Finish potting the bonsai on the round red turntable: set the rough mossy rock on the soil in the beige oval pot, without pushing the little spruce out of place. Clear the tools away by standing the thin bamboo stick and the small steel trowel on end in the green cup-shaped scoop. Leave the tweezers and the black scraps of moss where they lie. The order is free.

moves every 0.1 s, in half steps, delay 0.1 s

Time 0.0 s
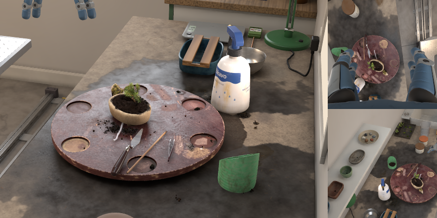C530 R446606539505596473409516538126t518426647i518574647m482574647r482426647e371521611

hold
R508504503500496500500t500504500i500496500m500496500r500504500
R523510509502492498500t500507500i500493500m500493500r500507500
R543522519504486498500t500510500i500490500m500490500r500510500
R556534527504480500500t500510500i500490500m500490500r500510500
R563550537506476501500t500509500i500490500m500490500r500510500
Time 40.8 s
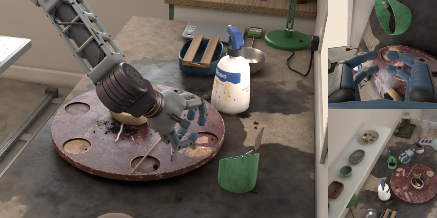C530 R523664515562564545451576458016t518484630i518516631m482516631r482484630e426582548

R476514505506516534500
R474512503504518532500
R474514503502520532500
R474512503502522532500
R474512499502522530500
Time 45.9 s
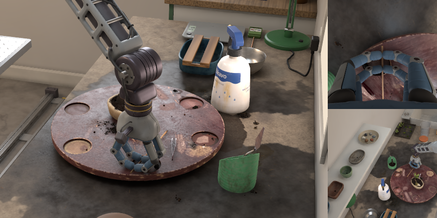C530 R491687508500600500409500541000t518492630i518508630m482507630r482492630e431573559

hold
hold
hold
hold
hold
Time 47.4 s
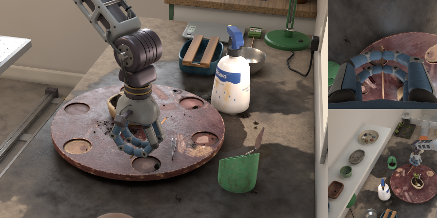C530 R491676508500600500409500541000t518492630i518507630m482507631r482492631e428568561

hold
hold
hold
hold
hold
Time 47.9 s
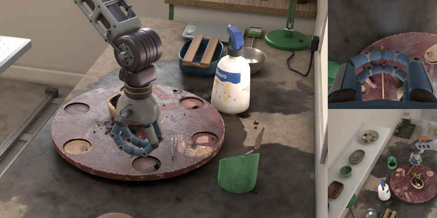C530 R491676508500600500409500541000t518492630i518507630m482507631r482492631e428568561

R508500497498496496500
R517498492493492493500
R529494486488486487500
R536492483484482484500
R544488481482478482500
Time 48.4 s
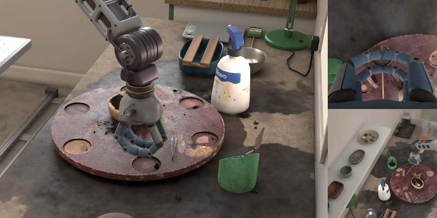C530 R495675506505600496407506535000t518492630i518507630m482507631r482492631e428567562

R546484480479476480500
R546482480477476481500
R546480480477478481500
R546478480478478483500
R546474482476478483500
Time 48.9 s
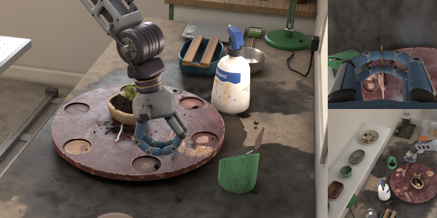C530 R508671500524595480404527512000t518492630i518507630m482507631r482492631e428565564

R545474486476478483500
R543472487474478483500
R543470487474478485500
R543468489474480485500
R539466489472480485500
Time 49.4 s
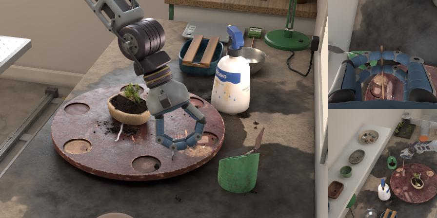C530 R520663495543584466410540484000t518492630i518507630m482507631r482492631e428564566

R537466491470480486500
R537464493470482486500
R536464496472482487500
R534464496470482488500
R532464496468484488500
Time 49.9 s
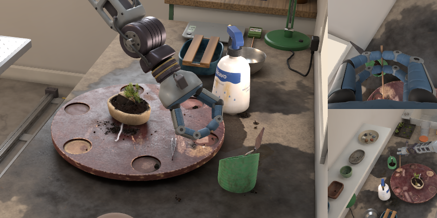C530 R531653493560566455420543458000t518492630i518507630m482507631r482492631e429562568

R530464500468484488500
R527464503469486490500
R525466505469486490500
R523464505467486490500
R521466507467488490500
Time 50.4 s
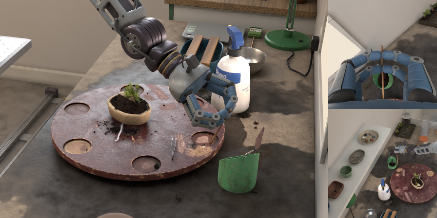C530 R539643493573545448432535435000t518492630i518507630m482507631r482492631e429562570

R520468512467490490500t500503498r500510493
R516468512465490490500
R514466512465492490500
R510466515465492490500
R508472517467494490500
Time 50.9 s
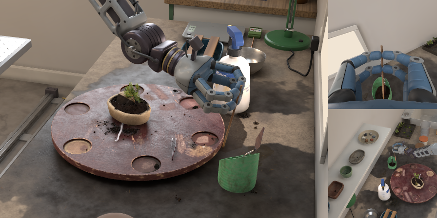C530 R544633495581521445441516421000t518492630i518507630m482507631r482492631e431562571

R506500513473496493500
R505532509481498494500
R503546506489498495500
R500544502
R500524500
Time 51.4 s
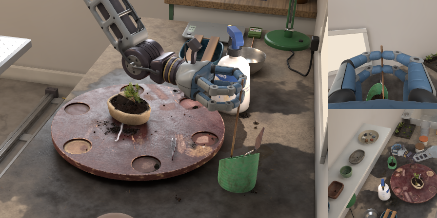C530 R546635498583505445445502417000t518492630i518507630m482507631r482492631e435568570

R500508500
hold
hold
hold
hold
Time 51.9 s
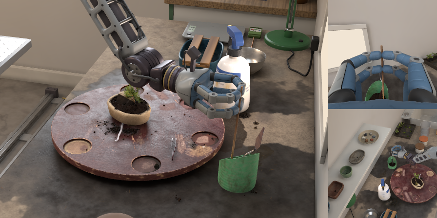C530 R546638498584504445445502416000t518492630i518507630m482507631r482492631e436570570

hold
hold
hold
hold
hold
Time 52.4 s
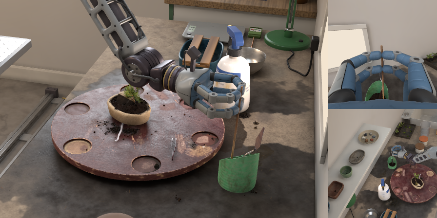C530 R546638498584504445445502416000t518492630i518507630m482507631r482492631e436570570

hold
R500518498502500502500
R501536496
R501548494504500503500
R501548494504500503500
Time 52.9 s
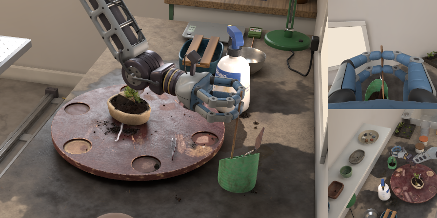C530 R546642498584505445445502416000t518492630i518507630m482507631r482492631e437572569

R501540494504500503500
R503532494504500501500
R503522494504500501500t500503499m500492496r500511492
R503522496504500503500
R502512498
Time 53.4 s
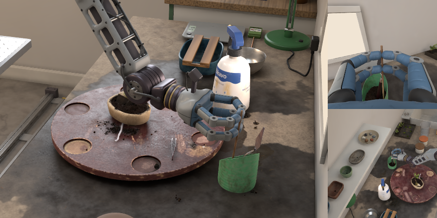C530 R546652496583510446445505417000t518492630i518507630m482507631r482492631e439578566

hold
hold
hold
hold
hold
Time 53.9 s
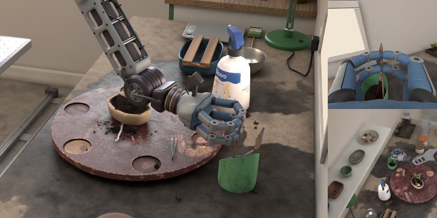C530 R547653496583511446445505417000t518492630i518507630m482507631r482492631e440579566

hold
hold
Rt500502500i500496498m500495498r500506496
Rt500501500i500499500m500499500r500501500
Rt500499500i500501500m500501500r500499500
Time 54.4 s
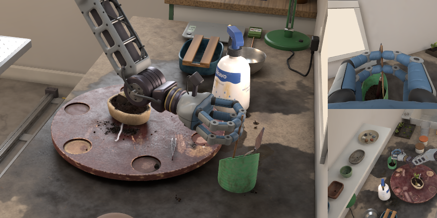C530 R547653496583511446445505417000t518492630i518507630m482507631r482492631e440578566

hold
Rt500498500i500502500m500502500r500498500
Rt500495500i500505500m500506500r500495500
Rt500492500i500508500m500509500r500492500
Ri500508500
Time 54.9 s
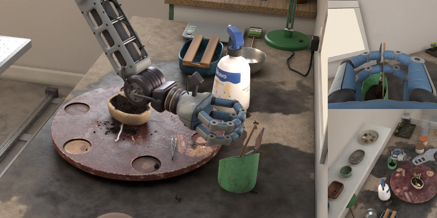C530 R547653496583511446445505417004t518490631i518509631m482509631r482490631e440578566

hold
hold
Ri500501500
hold
R494498503
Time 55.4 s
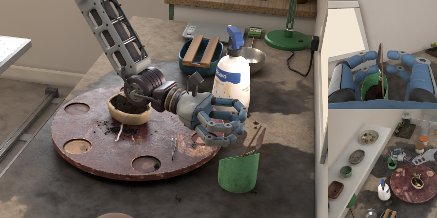C530 R547653496583511446445505417018t518483630i518517631m482517631r482483631e440579566

R483494510
R472488518
R463484525
R457480527t500497500i500503500m500503500r500497500
R457468527t500494500i500506500m500506500r500493500
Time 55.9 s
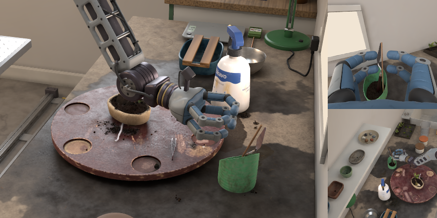C530 R541651499583511446445505417018t518483630i518517631m482517631r482483631e437573568

R461458525t500491500i500509500m500509500r500490500
R465448524t500489502i500511500m500511500r500489500
R470448520
R478454515t500495501
R485472510
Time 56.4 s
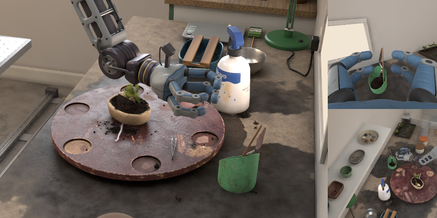C530 R531639506583511446445505417041t518471632i518528631m482528631r482472631e429559573

R493486505t500500499
Rt500500499
hold
hold
hold
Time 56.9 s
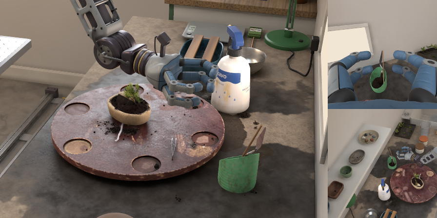C530 R529636508583511446445505417045t518469631i518530631m482530631r482470631e427556575

hold
hold
hold
hold
hold
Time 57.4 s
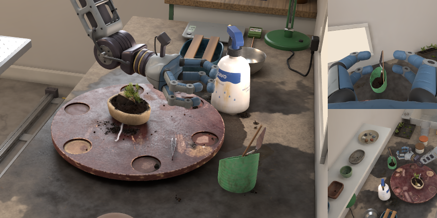C530 R529636507583511446445505417045t518469631i518530631m482530631r482470631e427556575

hold
hold
hold
hold
hold
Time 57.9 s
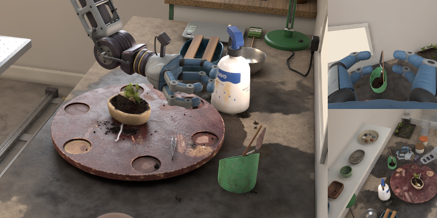C530 R529636507583511446445505417045t518469631i518530631m482530631r482470631e427556575

hold
hold
hold
hold
hold
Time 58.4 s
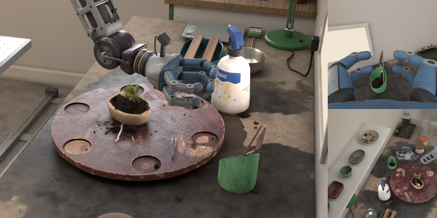C530 R529636507583511446445505417045t518469631i518530631m482530631r482470631e427556575

done
